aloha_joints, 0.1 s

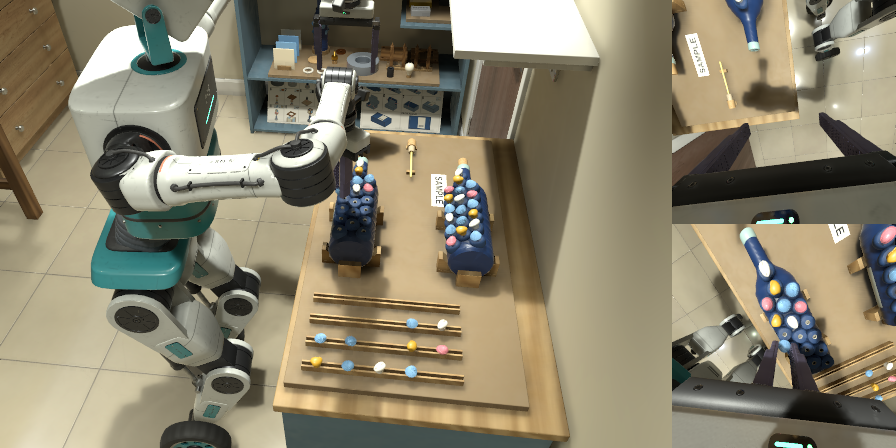R joints 103 16 -97 100 -78 85 37, 405 -14 171, 0 0 -100, 72 -70 0, 22. L joints 129 66 -116 99 106 -98 114, 431 383 253, 0 0 -100, -99 12 0, 128. Torso joints 341. Base. Camera 385 -976 988, 1 72 -69, 100 -1 0
[2.251, 1.153, -2.029, 1.733, 1.855, -1.702, 1.985, 1.00, 1.801, 0.279, -1.689, 1.740, -1.364, 1.486, 0.638, 0.17, 0.341, 0.000, 0.000, 0.000]

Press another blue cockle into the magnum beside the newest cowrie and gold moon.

[2.251, 1.154, -2.029, 1.733, 1.855, -1.702, 1.984, 1.00, 1.793, 0.280, -1.693, 1.744, -1.373, 1.476, 0.640, 0.00, 0.341, 0.000, 0.000, 0.000]
